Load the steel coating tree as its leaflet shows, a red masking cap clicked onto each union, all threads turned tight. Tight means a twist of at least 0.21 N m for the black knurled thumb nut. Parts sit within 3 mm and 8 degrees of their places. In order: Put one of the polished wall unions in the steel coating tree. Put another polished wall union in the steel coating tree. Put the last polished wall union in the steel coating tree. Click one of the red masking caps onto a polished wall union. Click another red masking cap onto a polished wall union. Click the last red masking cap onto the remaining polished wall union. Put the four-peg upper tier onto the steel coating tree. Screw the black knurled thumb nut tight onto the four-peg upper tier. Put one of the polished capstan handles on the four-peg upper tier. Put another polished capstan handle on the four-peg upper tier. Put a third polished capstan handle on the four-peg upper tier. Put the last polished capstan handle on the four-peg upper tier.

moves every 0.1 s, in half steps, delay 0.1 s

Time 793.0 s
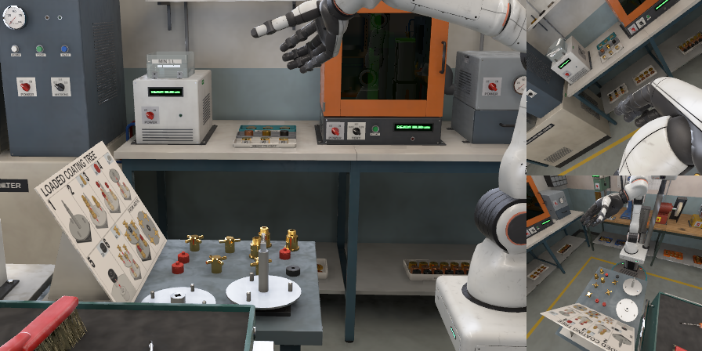C515 R502519616413539528541529586136t521485675i530648677m506649678r482650673l460647646e642524577

hold
B499504500
B496514500
R501498498 B492527500
B488540500
B485550501
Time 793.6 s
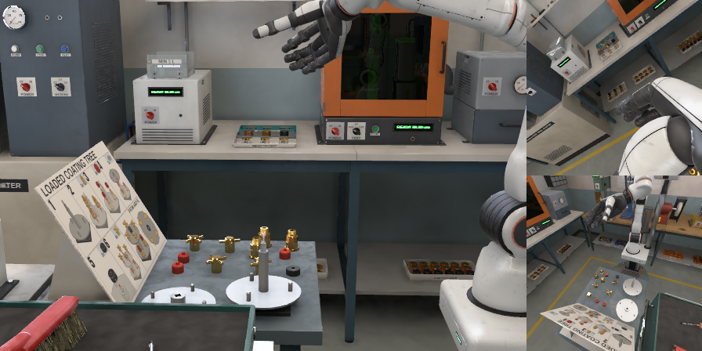C515 R503519609412539528541530586136t521485675i530648677m506649678r482650673l460647646e643524571

B483556501
B482558500
B483557500
B484552500
B486545500
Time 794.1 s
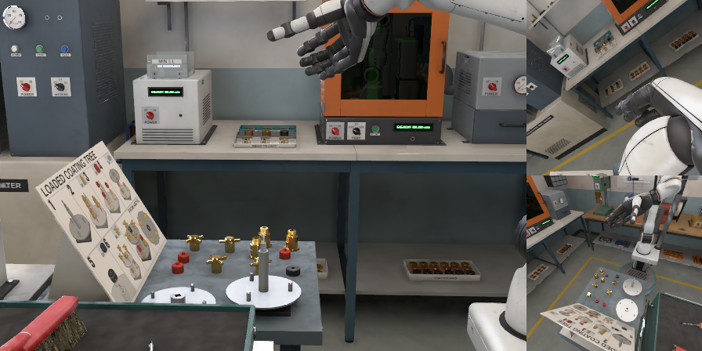C515 R511519577412539528541529586136t521484675i530648677m506649678r482650673l460647646e650524541

B490534500
B494522501
hold
hold
hold
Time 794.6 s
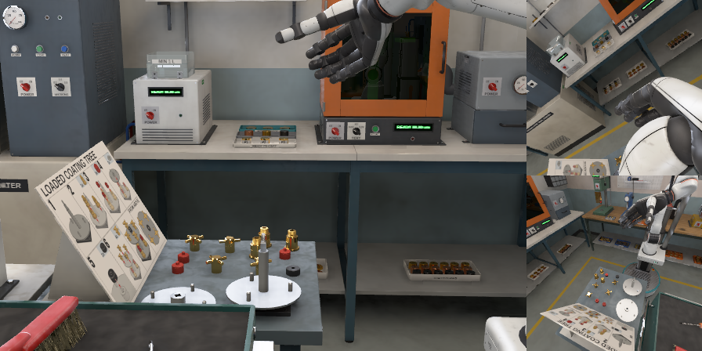C515 R513519564412539528541529586136t521484675i530648677m506649678r482650673l460647646e653523524

hold
hold
hold
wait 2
Ri498500500m500488500r500497501
Ri496500500m500457491r500465500l501486506
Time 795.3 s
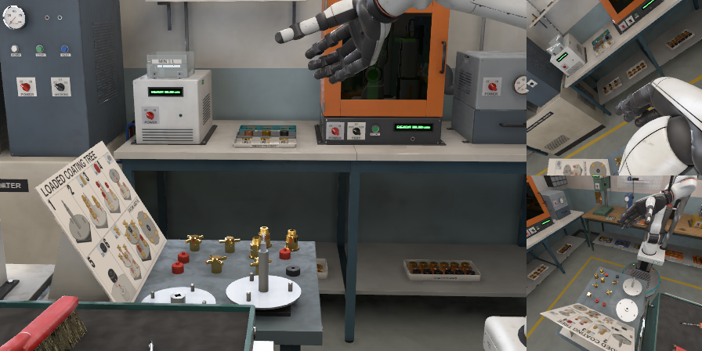C515 R513519564412539528541529586136t521484675i530648677m506649678r482650673l460647646e653524525

Ri493500499m501426462r501423476l505444506
Ri494500499m503432441r503419439l510414476
Rm505462442r503450431l508431440
Rm502490468r502485454l504468439
Rm500498488l501496469
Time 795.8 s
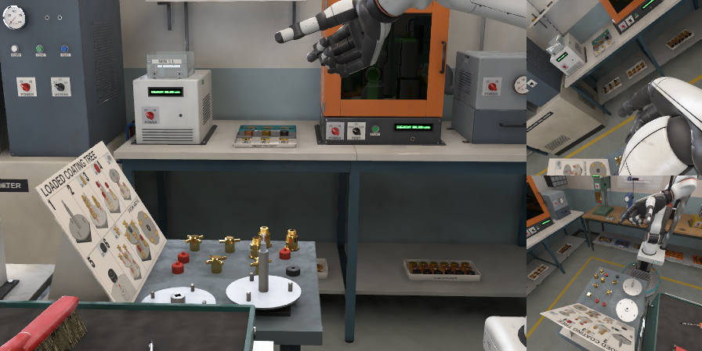C515 R513519564412539528541529586100t521484675i522648676m509563613r485557608l470554607e653524525

Rm500499496l501500492
Rr501500497l501500497
Rt500501500i500495501r500501495l500502495
R502504491t500506501i500486502
R504510478499500496500t500511502i500482502
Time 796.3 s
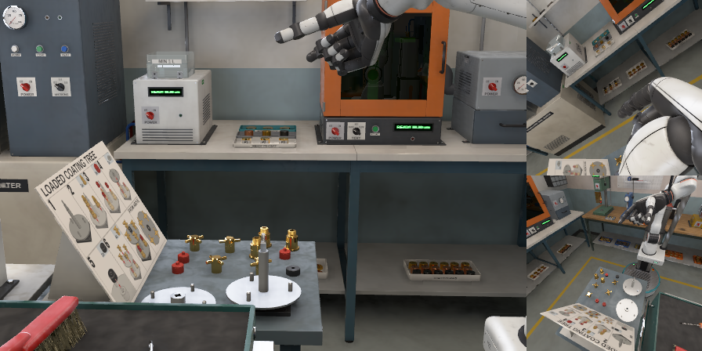C515 R513519564412539528541529586096t522485675i522645677m509561606r486557595l470555586e653524525

R505520459500498492500t500515501i500485501
R505528443500494485500t499513500i499487500
R503534429499492480500t499510500i499488500
R505538420499492475500t500510500i500488500
R504540416499492473500t500511500i500488500
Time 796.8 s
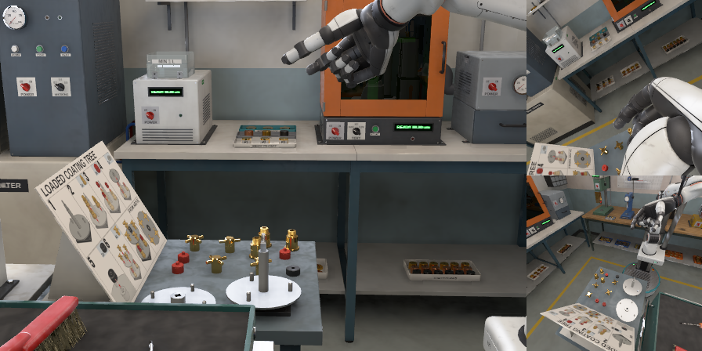C515 R515526549417550525541524588065t521504677i521620678m509561606r486557594l469556585e652523526

R506542415498492471500t500510500i500488500
R506544415498490471500t500510500i500488500
R504542416500490471500t500510500i500490500
R504540416500490471500t500510500i500494500
R504542414500490471500t500510500
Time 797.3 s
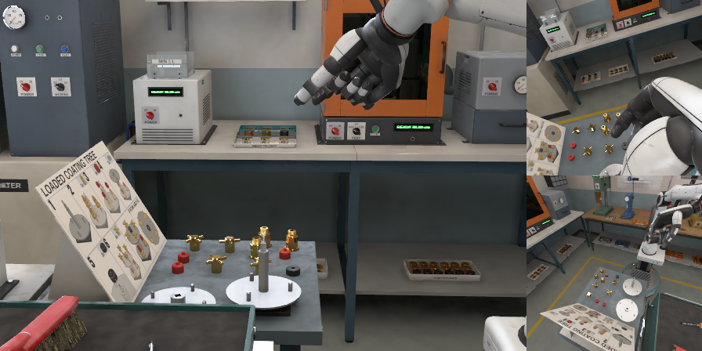C515 R518539526431570520540513591039t521521677i522602678m509561605r486557594l469556585e642522525

R505544414501490473500t500511500i500498500
R505544414501492473500t500504499i500493499m500501499r500500499l501500499
R505540420501492475500t500501500i500499500m500501500
R503538429501492479500t500501500i500499500
R504530445500494485500t501509499i501494499m500500498r500501498l500500498
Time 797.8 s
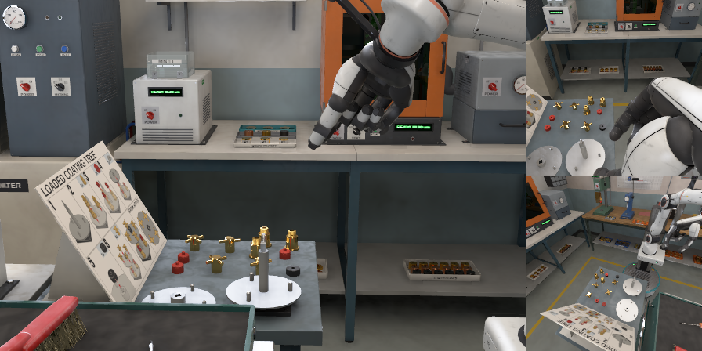C515 R520551503448584517535502594028t521530677i522598678m509562605r486557594l470556585e629523517

R504522460500496492500t500503500i499501500m500500501r500500501l500499500
R502510477m500500501r500500501
R502502493
hold
Rt500499500
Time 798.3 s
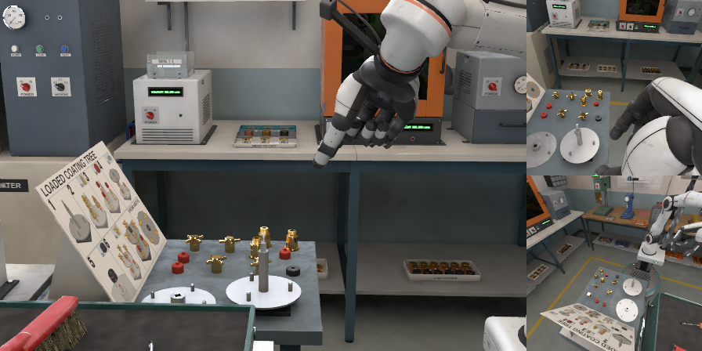C515 R521555495452586517533500594025t521534677i521599678m509562605r486557594l470555584e624524512

hold
hold
hold
R502498506
hold
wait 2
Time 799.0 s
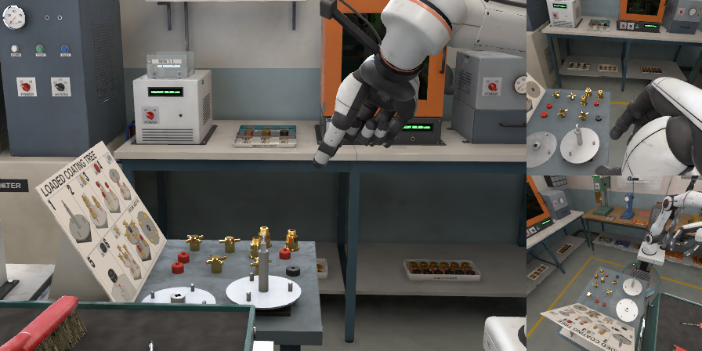C515 R521555495452586516533500595026t521533677i521599678m509562605r486557594l470555584e625524513

R503508520500502500500
R503518541
R500526562500504500500
R502534574501508502500
R501540587501512502500
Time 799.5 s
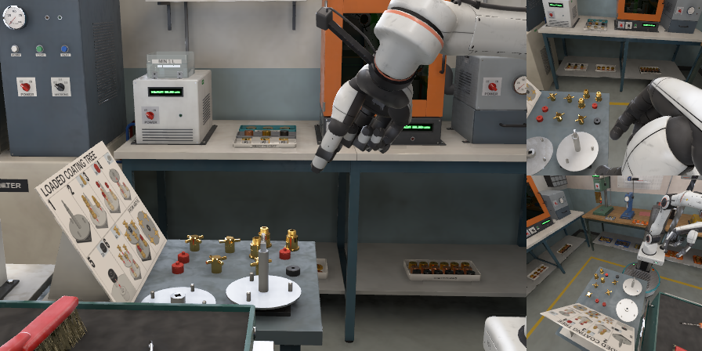C515 R520559505453586518535500594026t521533677i521599678m509562605r486557594l470555584e628523516

R502542591501512504500
R502542593503514503500
R502542593503514503500
R500542591502514501500
R502544591502514501500
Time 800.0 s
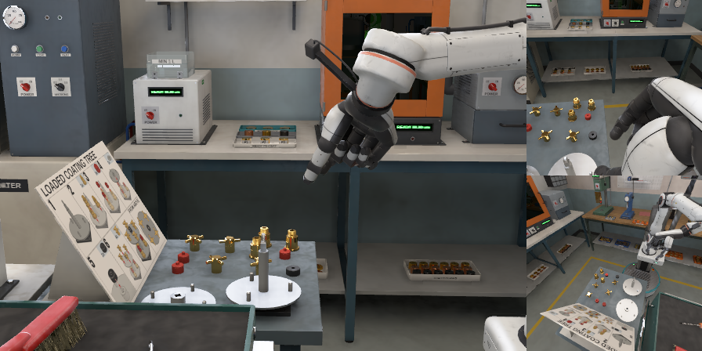C515 R520572529452585524545501589026t521533677i521599678m509562605r486557594l470555584e634523521

R502544593503514503500
R500544593503514503500
R500544591503516503500
R500544591504516501500
R502542591504514501500
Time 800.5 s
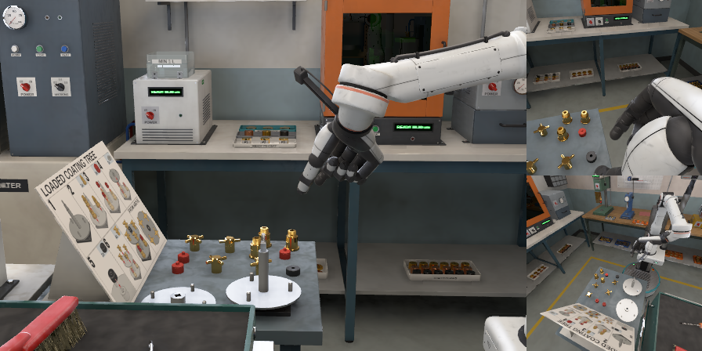C515 R520584554454583531557501582026t521533677i521599678m509562605r486557594l470555584e635522523

R502544591503514503500
R500544593503514503500
R500544591505514503500
R499544589505514503500
R501544589505514503500
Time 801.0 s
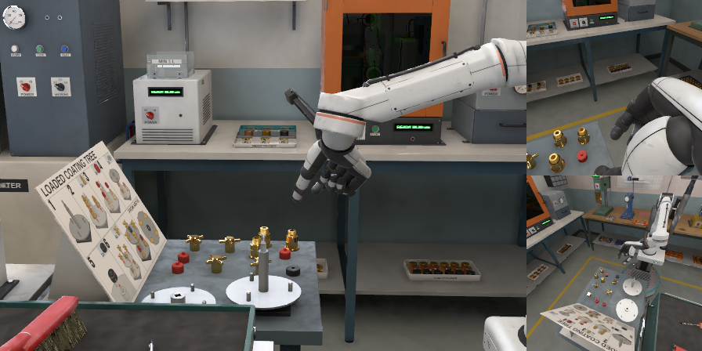C515 R519596579456581538566500575026t521533677i521599678m509562605r486557594l470555584e630523524

R500544591504514501500
R500544591504514501500
R501542587505512503500
R501536579503510503500
R500528562502506501500
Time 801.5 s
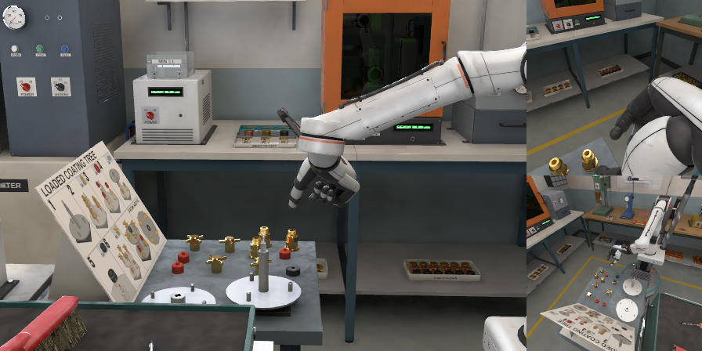C515 R519608603460579545575500566026t521533677i521599678m509562605r486557594l470555584e618525528

R501522548
R502510524
R502502508
hold
hold
hold
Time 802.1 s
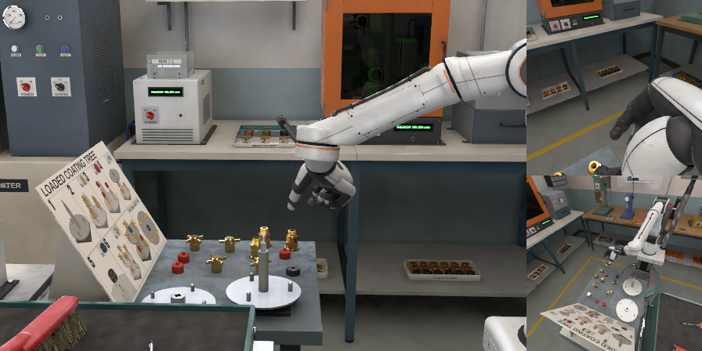C515 R519612611460579547576500565026t521533677i521599678m509562605r486557594l470555584e614526531

hold
hold
R501498498
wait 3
R502502499
R502516499e498518501
R502534499e498536501
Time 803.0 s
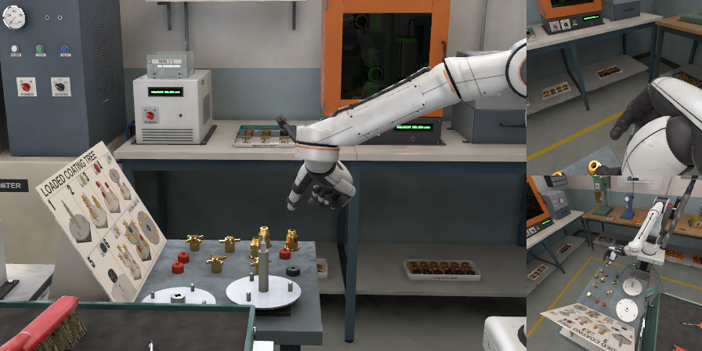C515 R519612611460579547576500565026t521533677i521599678m509562605r486557594l470555584e614526531

R502544499e498544501
R500544500e498542501
R500538500e500540500
R502524499e502534499
hold
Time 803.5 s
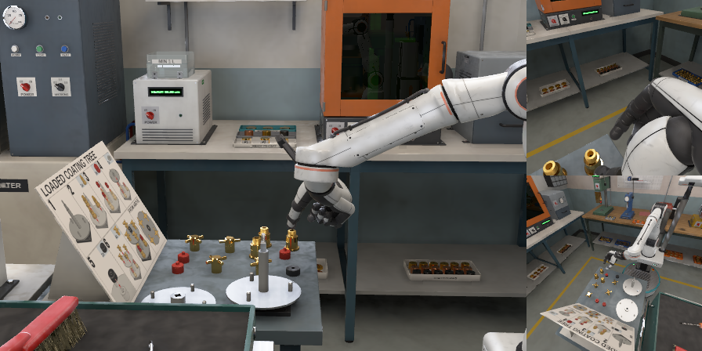C515 R519624611460579547576500565026t521533677i521599678m509562605r486557594l470555584e613537531

hold
hold
hold
hold
R498510509
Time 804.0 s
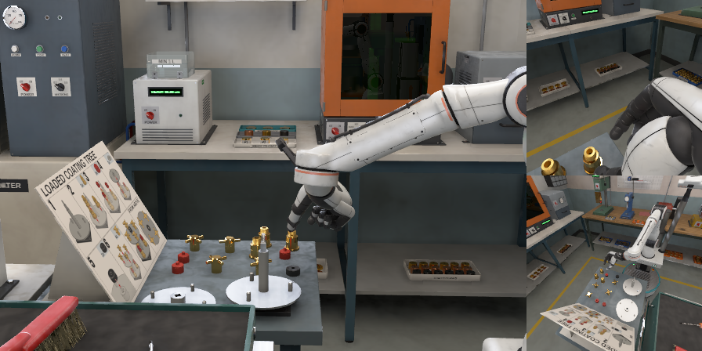C515 R519624611460579547576500565026t521533677i521599678m509562605r486557594l470555584e614539531

R495522518
R490534525
R489538528
R486538526
R486534525
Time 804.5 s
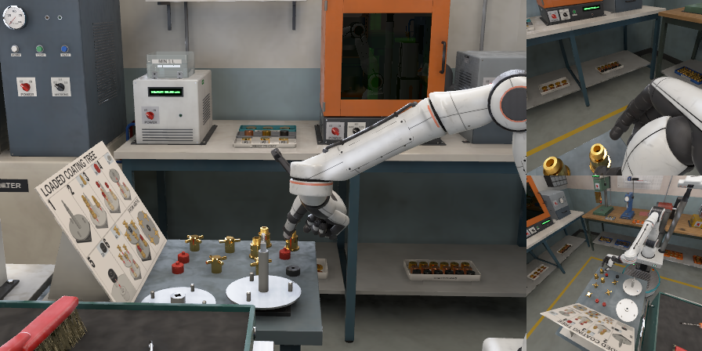C515 R516632617461579547576500565026t521533677i521599678m509562605r486557594l470555584e609541533

R488526518
R492518510
R497508505
hold
R502498499
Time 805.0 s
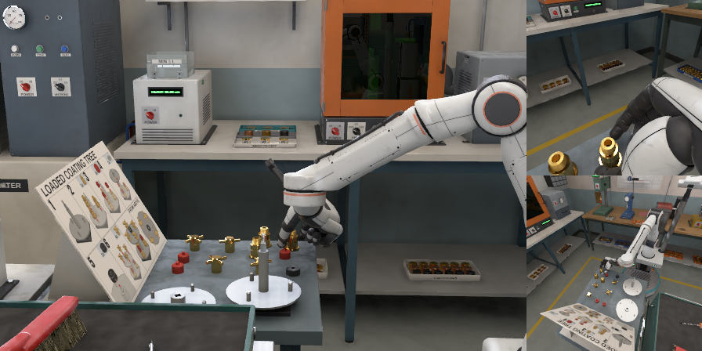C515 R514638621460579547576500565026t521533677i521599678m509562605r486557594l470555584e603543536

hold
Rt500503500i500497500
Rt500505500i500495500
Rt500505500i500494500
Rt500505500i500494500
Rt500504500i500494500
Rt500504500i500494500
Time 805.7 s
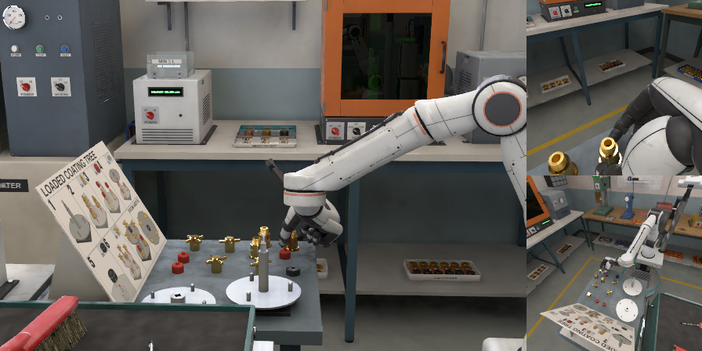C515 R514638620460579547576500565017t521539677i522594678m509562605r486557594l470555584e603543536

Rt500504500i500494500
Rt500500499i500498500
Rt500509498i501490497m500500498r500500498l501501499
Rt501518495i503481494m500499495r500500496l501501496
R502494499t502526492i504476491r500500496
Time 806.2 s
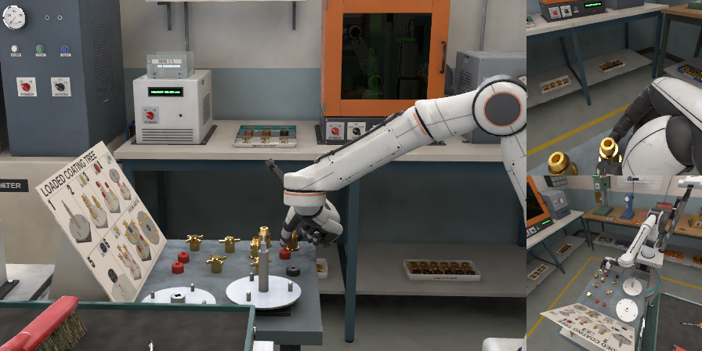C515 R514638620460579547576500565013t521541676i522588679m509562605r486557594l470555584e603543536

R502476499m500500495r500500496l501501496
R501456498t503525492i504476491m500500495r500500496l501501496
R499444488r500501496
R499442473m500500496r500501496l500501497
R496446447t504525493m500500496r500501496l500501497
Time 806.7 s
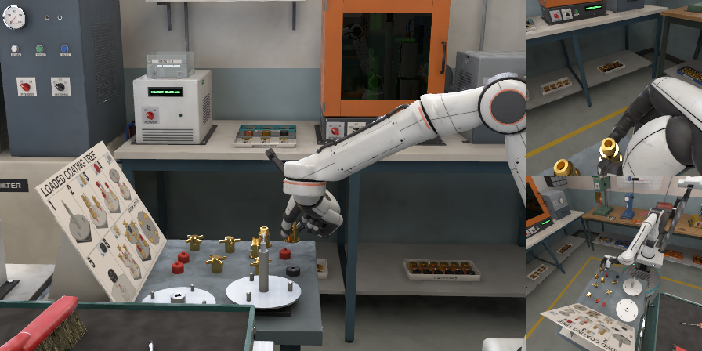C515 R514631620460579547576500565010t520543676i522587678m509562597r486557587l470557578e606542535

R495454422
R493462405500502500500m500500496r500501496l500501497
R491470399
R491474397500502500500m500501497r499502498l500501498
R492476394
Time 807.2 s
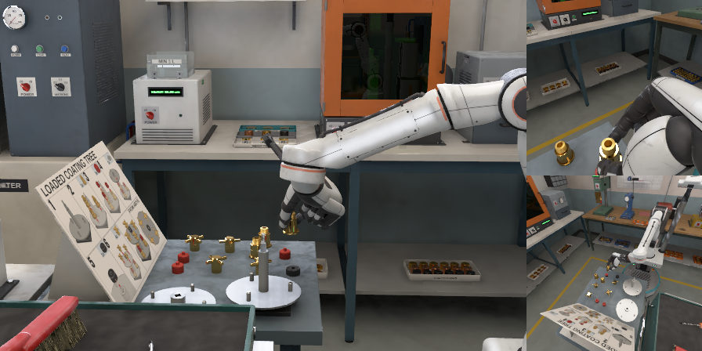C515 R512619599461579547577500564010t521543676i522587678m509562591r486558581l469559573e611540528

R492476394t504525492m500502498r499502499
R492476394
R491476397498502501500
R490478395
R490478395
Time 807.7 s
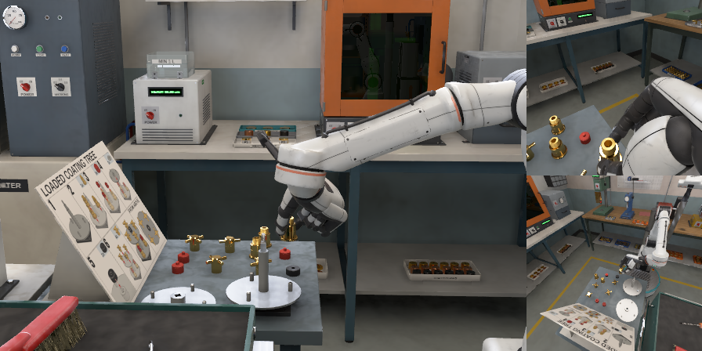C515 R510613570461579548577500563011t521543676i522587678m510564589r485560580l469559572e611539522

R491478397500500500500
R487478398
R480478402500502500500
R470482419
R461488440
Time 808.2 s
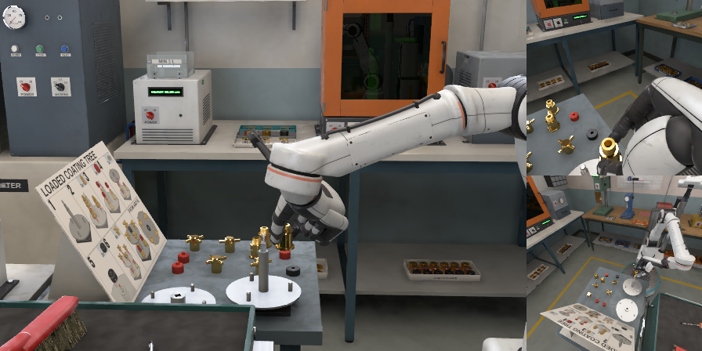C515 R506607542462579549578499562011t521543676i522587678m510564589r485560580l469559572e605542514

R452494468
R447500488
R451516501499500502500
R458532505
R471552506
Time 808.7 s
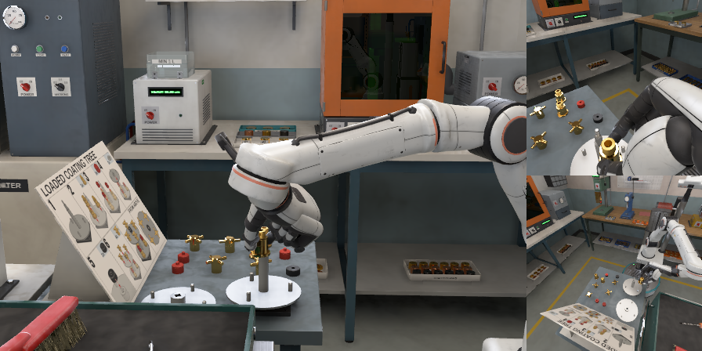C515 R493607533463579549579499561011t521543676i522587678m510564589r485560580l469559572e591550509

R485566504
R495566504
R501552504
R503526503
R504506501
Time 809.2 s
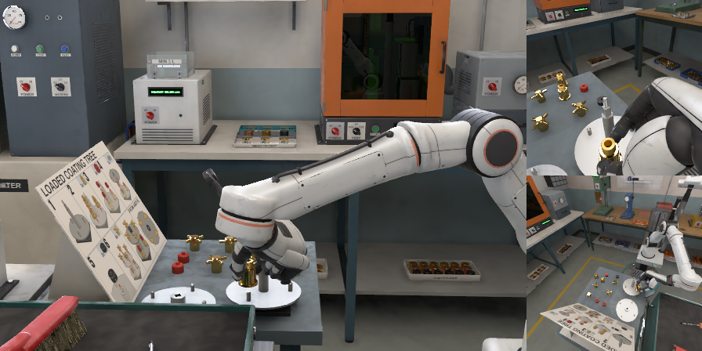C515 R488623534462579549579500561011t521543676i522587678m510564589r485560580l469559572e586554508

hold
R502498501
hold
Rt505525492i504476492r500501499
R503496503
hold
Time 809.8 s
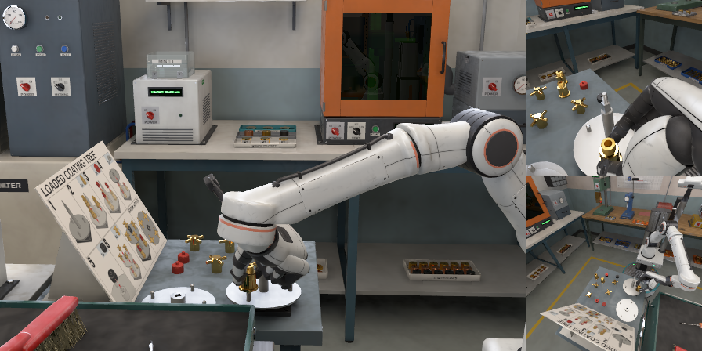C515 R488624534462579549579500562011t521543676i522587678m510564589r486560580l469559572e586554508

R503498503
hold
hold
hold
R502506499
R502514499
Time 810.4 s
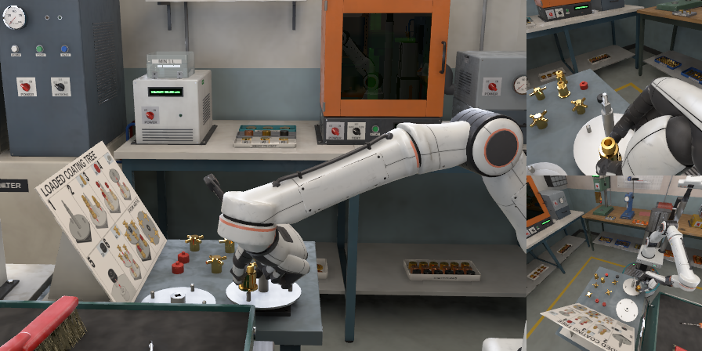C515 R489624534462579548579500562011t522543676i522587678m510564589r486561579l469559572e586554508

R502518499
R502518499
R502520501500500500500
R502518501
R502510501
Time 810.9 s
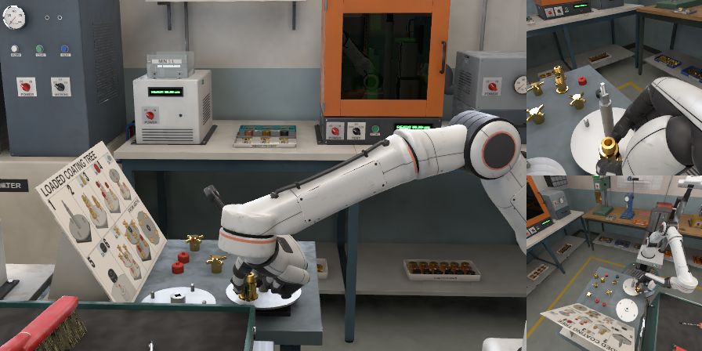C515 R489629534462579549579500562011t522543676i522588678m510564589r486561579l469559572e585555508

hold
hold
Rt501512497i502487496
Rt499500500i499500500
R502498501t500499500i500501500
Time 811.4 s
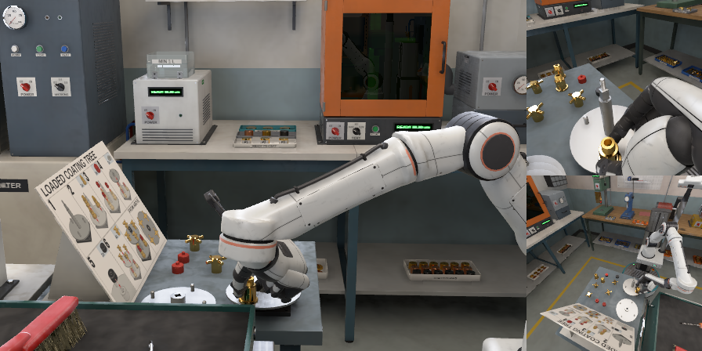C515 R489631534462579549579500562012t523543676i522588678m510564589r486561579l469559572e584556507

R502496501t500499500i500502500
R501494502t501499500i500502500
R502492499t500498500i499502500
R508482492t500492500i500509500m500498506r500498505l501498504
R516466483t499492500i500509500m500499506l500498504
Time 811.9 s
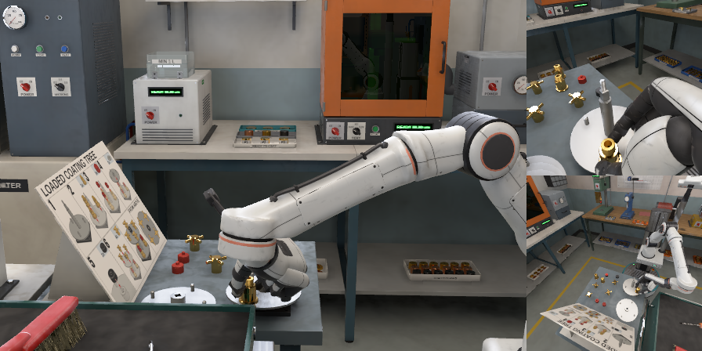C515 R489630534462579549579500562016t522540677i522591679m510564589r486561579l469559572e584555507

R518444481500498500500t499496500m499498511r500496506l501497508
R517428485500494500500m499500506r500498507
R514430496500494500500m500499508r500499506l500500504
R515442510500494500500m500499505r500501505l500500502
R525460531500490500500m500500503r500500503l501500503
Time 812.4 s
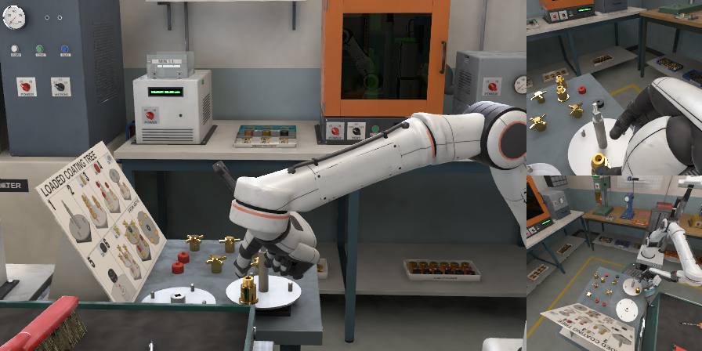C515 R492616530460579547576500564026t521533677i522600679m509562600r486557590l469556581e591551508

R542472549502488501500m500501502r500500503l501500502
R560482567502484501500m500501502l501500502
R571494576500482500500
R577500585500482500500
R575504585500482500500
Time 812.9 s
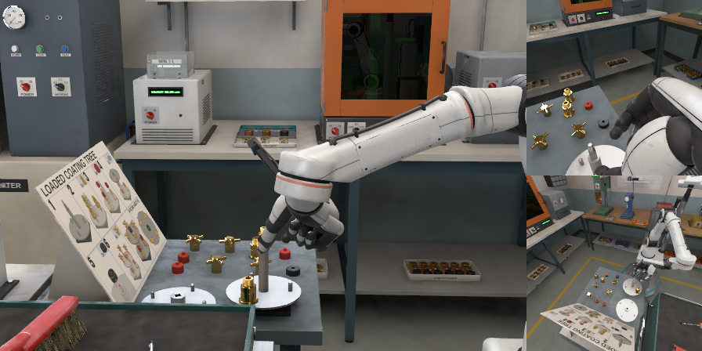C515 R504609543454578542567500574026t521533677i522600679m509562605r486557594l470556584e611540516

R572506588502482499500
R565508592502482499500
R550512598500482500500
R535516605500482500500
R517518607502482499500
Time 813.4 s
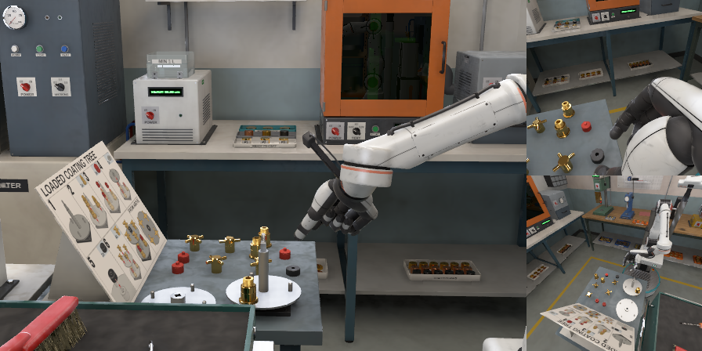C515 R520612567446578532552501586026t521533677i522600679m509562605r486557594l470556584e639535523

R502520605502482499500
R485522606502482499500
R476524604502482501500
R470526603502482501500
R470526602502482501500
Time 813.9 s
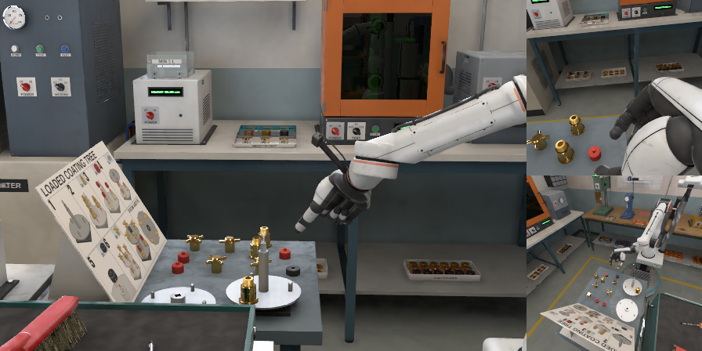C515 R518618595440578521534501594026t521533677i522600679m509562605r486557594l470556584e642535523

R469522598502484501500
R473520592502488501500
R477516577502494501500
R484512554503498503500
R491504527
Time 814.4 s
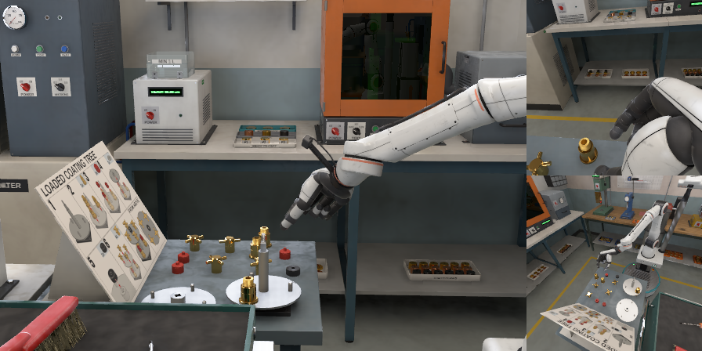C515 R510625619438578512520501598026t521533677i522600679m509562605r486557594l470556584e628536530

hold
R501496502
R501498502502500499500
hold
hold
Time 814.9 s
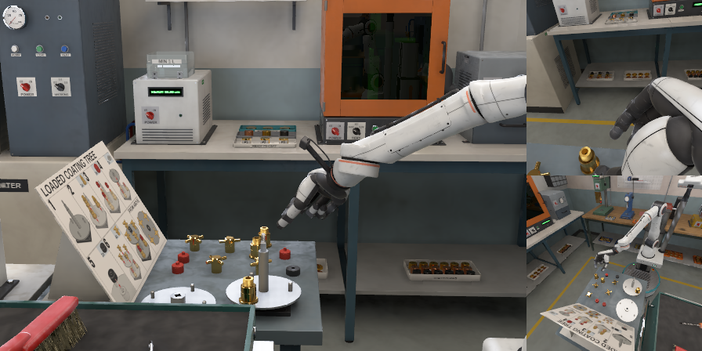C515 R509625623437577513520500598026t521533677i522600679m509562605r486557594l470556584e626536532

hold
hold
R501498496
hold
hold
hold
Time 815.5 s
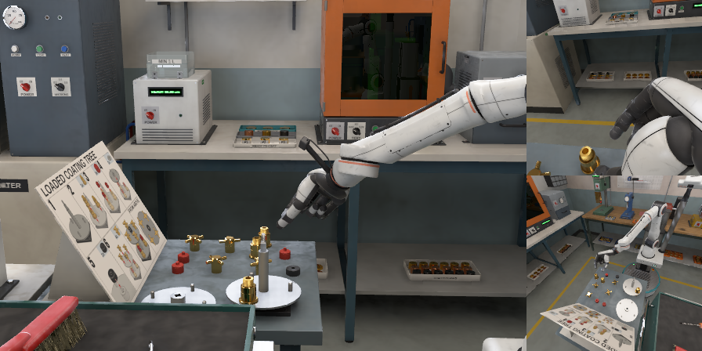C515 R509625622437577513520500598026t521533677i522600679m509562605r486557594l470556584e626536532

R490508503
R479518508
R468530513
R464534514
R465536509
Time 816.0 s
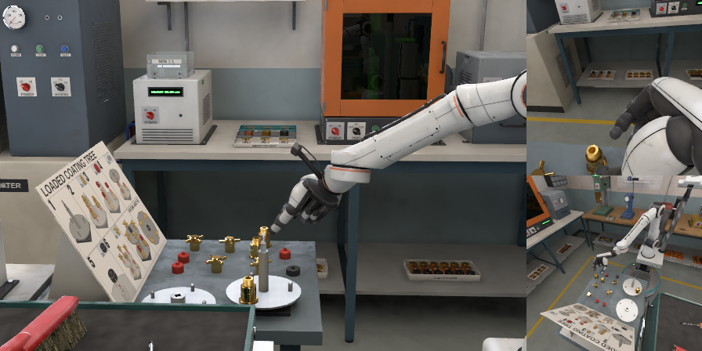C515 R504630624438577513520500598026t521533677i522600679m509562605r486557594l470556584e621537535

R471534506
R476526504
R484518502
R494508502
hold
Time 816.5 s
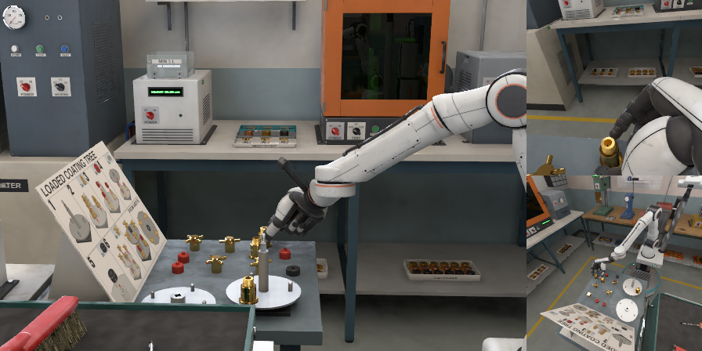C515 R497638626437577513520500598026t521533677i522600679m509562605r486557594l470556584e612541540

hold
hold
Rt500503500i500495500
Rt500505500i500493500
Rt500505500i500493499
Rt500505500i500493499
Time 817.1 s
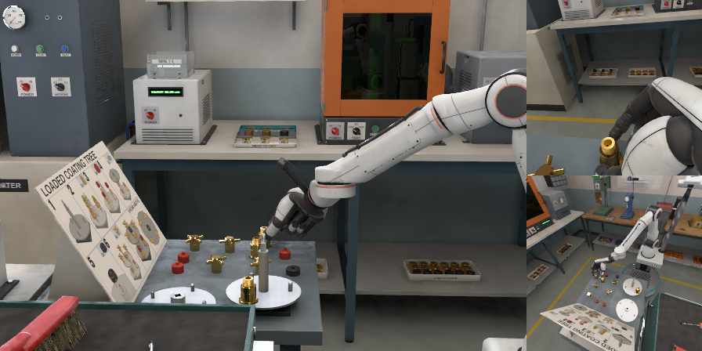C515 R497638626437577513520500598021t521536677i522596679m509562605r486557594l470556584e612541540

Rt500504500i500494500
Rt500504500
Rt500504500i499500500
Rt500503499i500495498
Rt501512497i502485496m500500497r500500497l500500498
